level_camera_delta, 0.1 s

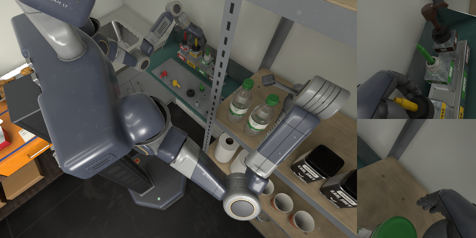R 314 513 309, 0 100 0, 58 0 81, 96, tips 15 -12 123, 21 106 124, 4 106 125, -13 107 122, -28 104 102. L 53 705 867, -1 100 0, -100 -1 9, 47, tips 14 -16 125, 24 -78 125, 6 -78 126, -9 -43 56, -22 -42 51. Base. Camera 1744, -6 87 49, 100 7 0

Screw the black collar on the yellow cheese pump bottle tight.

R500500500500500500500 L502499499500449500501t500500500i500500500m500499500r499501502l500500500 B500500500
